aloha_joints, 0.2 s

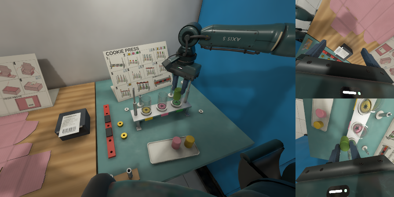R joints 117 56 -113 103 -76 86 105, 451 -283 206, 0 0 -100, 88 47 0, 30. L joints 119 63 -100 99 -74 104 -24, 431 340 296, 0 0 -100, 88 48 0, 110. Torso joints 376. Base. Head -19 41. Camera 109 -27 512, 71 -24 -66, -33 -95 0
[2.080, 1.108, -1.737, 1.732, -1.296, 1.819, -0.426, 1.00, 2.039, 0.980, -1.977, 1.800, -1.319, 1.504, 1.840, 0.27, 0.376, 0.000, 0.000, 0.000, -0.332, 0.721]

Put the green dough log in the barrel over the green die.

[2.080, 1.108, -1.737, 1.732, -1.296, 1.820, -0.426, 1.00, 2.028, 0.940, -1.959, 1.609, -1.308, 1.552, 1.696, 0.26, 0.376, 0.000, 0.000, 0.000, -0.334, 0.721]
